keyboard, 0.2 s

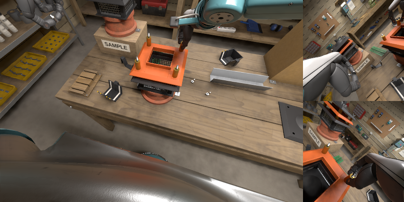R 116 272 387, -3 99 12, 2 -12 99, 12, tips 15 31 125, 24 57 127, 6 60 126. L -276 193 362, 4 99 10, -36 10 -93, 2, tips 18 -33 106, 18 -57 108, 6 -44 64. Base. Camera 513, 0 88 47, 100 0 0

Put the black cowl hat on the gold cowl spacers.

R> d3 r20 s1 z4 thumb 0 -1 0 index 0 1 0 middle 0 1 0 L> x2
